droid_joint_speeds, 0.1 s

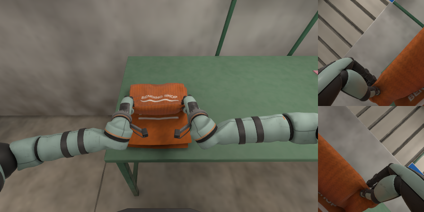R joints 64 49 -88 115 10 -87 131, 525 -102 961, 60 7 -79, 79 9 61, 1, tips 17 30 105, 18 46 107, 1 42 106. L joints 47 42 -67 115 9 -93 116, 521 111 961, 61 1 -80, -80 -1 -61, 1, tips 10 -26 104, 18 -39 104, 4 -40 107. Torso joints 306. Base. Head 0 45. Camera 108 0 1433, 66 0 -75, 0 -100 0

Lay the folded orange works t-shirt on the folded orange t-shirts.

[-0.18, -0.08, -0.19, 0.02, -0.28, -0.22, 0.25, 1.00, 0.000, 0.000, 0.000, 0.000, 0.000, 0.000, 0.000, 0.000, 0.000, -0.13, -0.01, -0.27, 0.02, -0.32, -0.11, 0.29, 1.00, 0.000, 0.000, 0.000, 0.000, 0.000, 0.000, 0.000, 0.000, 0.000, 0.004, 0.000, 0.000, 0.00, 0.00, 0.00]
